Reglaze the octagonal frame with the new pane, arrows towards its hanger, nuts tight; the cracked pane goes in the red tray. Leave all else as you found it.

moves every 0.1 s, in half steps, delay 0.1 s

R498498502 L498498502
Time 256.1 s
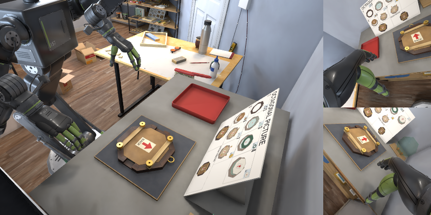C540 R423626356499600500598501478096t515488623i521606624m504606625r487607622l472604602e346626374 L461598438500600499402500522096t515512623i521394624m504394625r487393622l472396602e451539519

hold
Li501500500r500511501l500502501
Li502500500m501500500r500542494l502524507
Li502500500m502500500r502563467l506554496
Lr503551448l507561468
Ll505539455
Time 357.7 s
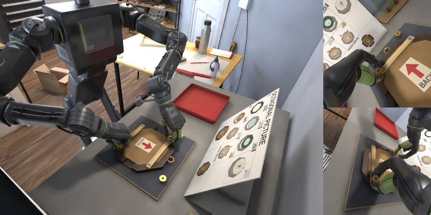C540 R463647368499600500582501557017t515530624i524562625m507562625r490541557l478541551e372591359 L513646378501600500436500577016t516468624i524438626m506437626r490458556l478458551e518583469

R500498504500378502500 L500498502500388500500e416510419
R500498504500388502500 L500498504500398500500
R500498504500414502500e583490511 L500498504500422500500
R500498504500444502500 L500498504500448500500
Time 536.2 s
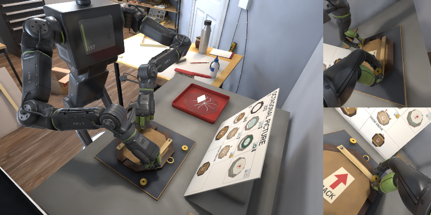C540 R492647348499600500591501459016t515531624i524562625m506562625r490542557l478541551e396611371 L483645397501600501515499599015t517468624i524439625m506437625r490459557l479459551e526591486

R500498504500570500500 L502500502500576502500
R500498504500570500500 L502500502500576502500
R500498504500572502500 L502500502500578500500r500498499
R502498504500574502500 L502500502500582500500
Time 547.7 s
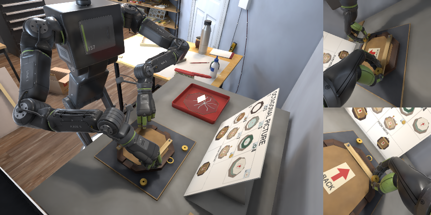C540 R492647348499600500597501474016t515531624i524562625m506562626r491541558l479540552e395609369 L484645397501600501498499600016t516468624i524438625m506437625r490459558l479460552e525595486

R502498504498574500500 L500500502500578502500r500499499l500499499
R500498504498570500500 L500500502498576502500
R502498504500568500500i499492498r500502499l500501499 L500500502498576500500
R502498504500572502500 L500500502500580500500r500498499
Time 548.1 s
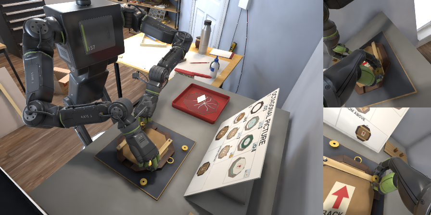C540 R492647348500600500569500428016t515531624i524562625m506562626r490541557l478541551e400613373 L484646397501600501554499584016t516468624i524438625m506437625r490458556l478458551e527587485

R502498504500578502500 L500500502500586500500
R502498504500576500500 L498500502500582502500
R502498504500564500500 L498500502500570500500
R501498506500544502500 L496500504500550500500
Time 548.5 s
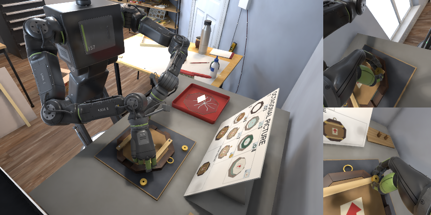C540 R492647348500600500521500402016t515531624i524562625m506562626r490543556l478542551e411615379 L484646397500600500592500539016t516468624i524438625m506437625r490457556l478458551e522590477

R501498506500522502500
L496500504502508500500
hold
hold
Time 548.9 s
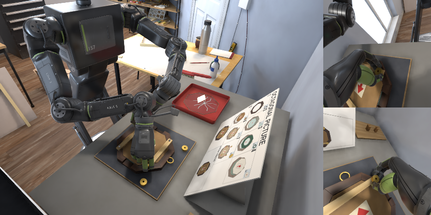C540 R492647348499600500501500400016t514531624i524562625m506562626r490543556l478542551e417615382 L484646397500600500598500518016t516468624i524438625m506437625r490457556l478458551e519590472

R500498504
Rt502509498i499496499m500494498 Lt499491498i499504499m500503499
R500498504500498500500t500501500i500499500m500499500 Lt500499500i500501500m500501500
R500496504500494500500t500498500i500502500m500502500 L498500504500494498500t500502500i500498500m500498500
R500498504500486500500t500496500i500504500m500504500 L500500502500486498500t500503500i500496500m500496500
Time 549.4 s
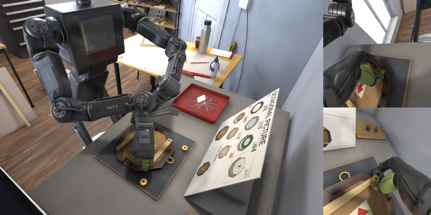C540 R492647348499600500502500400017t514530624i524562625m506563626r490543556l478542551e417615382 L484646398500600500599500517017t516469625i524438625m506437625r490457556l478458551e519590471

R500496502500468500500t500496500i500504500m500504500 L500498502500466500500t500503500i500495500m500496500
R498494502500442500500i500503500m500503500 L500496502500436500500t500502500i500497500m500497500
R496492502500422500500t500499500i500502500m500503500r500500501l500500501e436494463 L500494504500414500500m500499500
R496494502500420500500m500502499r500498504l500498504e438488463 L498494504500412500500t500501500i500499500r500501502l500501501
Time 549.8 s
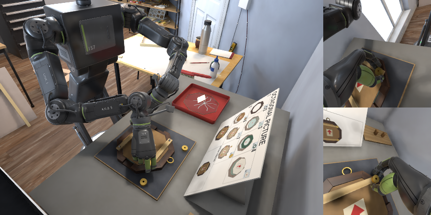C540 R492647349499600500526500403026t514526624i524567626m506567626r490543556l478542551e411616379 L484646397501600501591499542025t516473625i524433625m506433625r490457556l478458551e522590477

R498496500500426500500t501499500m500501499r500499503l500499503 L498494502498418500500t499501500r500502506l501502505e520492538
R498498500500428498500i499501500r500498506l500499504 L498496502498420500500r500502504l500502504
R498496500500430498500r500500504 L498498502500422500500t499501500m500499501r500502507l501501506
R498496500500430498500r500500504l501498504 L498498502500422500500
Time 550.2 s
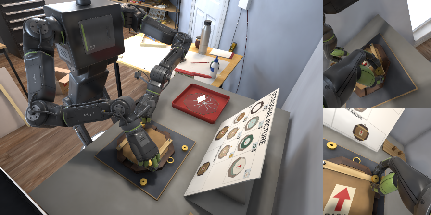C540 R492646349498600500569501428027t515526624i524568626m506569625r490542559l478541554e399613372 L484645397501600500555499584026t516474625i524432625m506432625r490458559l478460553e527589486

R500496500500428500500r500500502 L500500502500420500500r500501505l501501504
R498498500500420500500r500500502l501499503 L500498502500410500500l500500502
R498498500502410500500r500500502e512464481 L500498502500400500500
R498496500502406500500r500500502 L498498500500394500500
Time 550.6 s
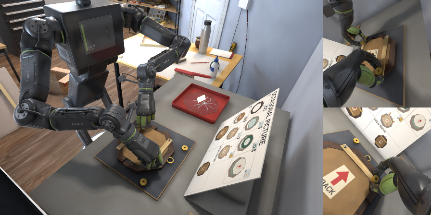C540 R492646349498600499598501481028t515525624i523568626m506569625r490541564l479539558e395608368 L484645398500600501491499600028t515474625i524432625m506431626r490460566l479461559e525594485

R500494500500404498500r500499501 L498496498500392498500
R500498502500408498500 L500498500500396498500
R500500502500414500500 L500500502500404498500
R502500504500422500500 L500502504502414498500
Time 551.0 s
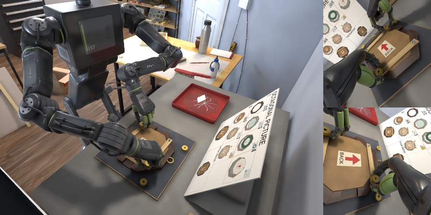C540 R491647348499600500588501547028t515525624i523568626m506569625r490540566l479539559e405601367 L483645397500600499424500565028t515474625i524432625m506431626r490460566l479461559e513603473

R501498506500450500500 L498500504502446498500
hold
hold
hold
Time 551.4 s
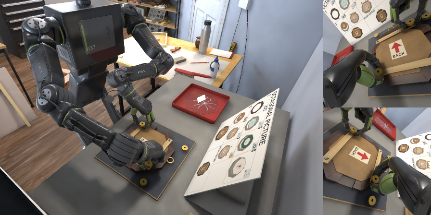C540 R492647348499600500565500576028t515525624i523568626m506569625r490540566l479539559e418594369 L483645397501600499404501529028t515474625i524432625m506431626r490460566l479461559e504607466

Rt500504500i500495500m500495500 L500498504500500500500t500494500i499505500m500506500
hold
Rt500504500i500494500m500495500 Li500505500m500506500
Rt500504500i500494500m500495500 Lt500500499i500505500m500501499
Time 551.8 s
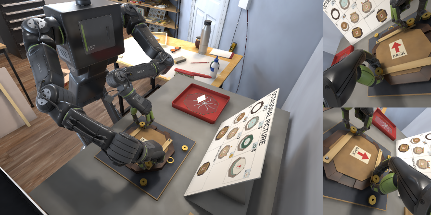C540 R491647348499600500565501576022t515528624i523565626m506565625r490540566l479539559e418594369 L483645397501600500404501529020t515471625i524436625m506435626r490460566l479461559e504607466

Rt500499500i500494500m501500500 Lt500496499i500501500m500503499
R498496502t500503499i500498499m500498499 Lt501489497i499504499m500506498r500499498l500500499
Rt501511497i499496498m500496498r500500498l500501498 Lt501482495i499506498m500509497r500500497l501500497
Rt501515496i499494497m499493497r500500497l501500497 Lt501482494i499508497m500509496
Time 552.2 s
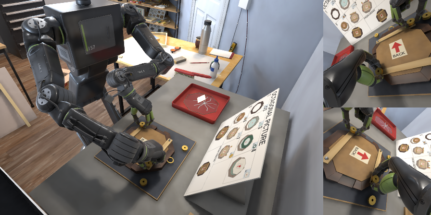C540 R492647348499600500565501576019t515529624i524562626m506564625r490540566l479539559e418594369 L483645397501600500404501529018t515470624i524437626m506437626r490460565l479461559e504607466

R498496504500504500500t501511497i499494498m500494498r500500497l501500497 L500498502500504500500t501482494r500500497
R500496504500526500500t501511497i499493498m500493498r500500497l501500498 L500500502500528500500m499509496r500500497l500500498e525488515
R500498504500552500500r500500497l500500498 L502500504500558500500t501483495l500500498
R498498504498576500500r500500497l500500498 L502500504500584500500t501488497i499504499m500507498r500500497l500500498
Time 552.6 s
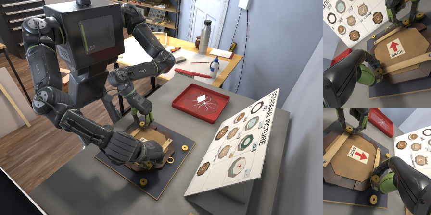C540 R492647348498600500574501567017t515531624i524562625m507563625r490540562l479539556e415596369 L483645397501600500409501543016t515469624i524438625m506437625r491460561l479460556e506606467

R498498504498592500500t501513496i498492498m499492497r500500497l500500498 L502500504500600500500t501485496i499506499m500508498l500499498e569468566
R500498504500598498500t502515495i498491497m499491496r500500497l500501498e437550509 L501500506500608500500t501483495i499507498m500509497r499500497l500499498
R500498504500598498500l500501498 L501502506500608502500t501482494r499499498l500499498
R502498504500594500500r500501498l500501498 L502502504500604502500r500499498l500499498
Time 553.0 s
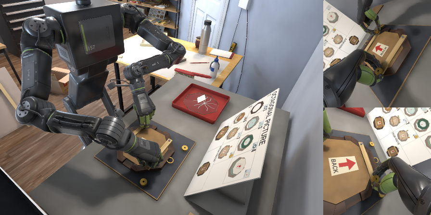C540 R491647348499600500600501507016t514531624i524561625m506563625r490540559l479540553e399606368 L483645397501600500461500592016t516469624i524438625m506437626r490460558l479460553e519599479

R502498504500584500500 L502502504500594502500e535446528
R500498504500580498500 L502502504500588500500
R500498504500574500500t503516495r499501499l500501499 L502502504500580500500t500483495r499499499l500499499
R502496504500570500500 L502502502500576502500
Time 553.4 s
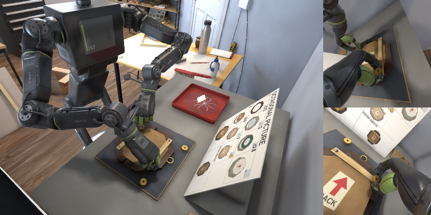C540 R492647348500600500585500448016t514531624i524561625m506563625r491541557l479541551e396612371 L483646397502600501528499596016t516468624i524438625m506437626r490459557l478459551e527588486

R502498504500568502500 L502502502500576502500
R502498504500570502500t504515495r500502499 L502500502500578502500r500498499
R502498504500574502500 L500500502500582502500e472532461
R502498504500576500500 L500502502500584502500e461544454
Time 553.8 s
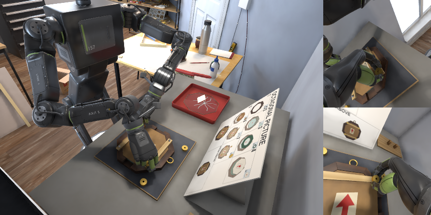C540 R492647348500600500554500416016t515531624i524561625m506563625r490542556l478542551e404616376 L484646397501600501570499571016t516469624i524438625m506437626r490458556l478458551e526586483

R502498504500568502500 L500502502500574502500
R502496504500556502500 L498502502500562500500
R502496504500534502500 L498500502500540500500
hold
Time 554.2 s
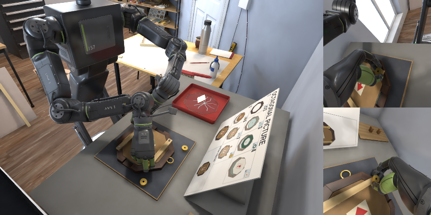C540 R492647348500600500505500400016t515531624i524561625m506563625r490543556l478542551e415616382 L484646398501600500598499521016t516469624i524438625m506437626r490457555l478458551e519591473

R499496506
R499498506500500500500
R500498504
Rt502513497i498492498m500493498 Lt500485495i498506498m500508497
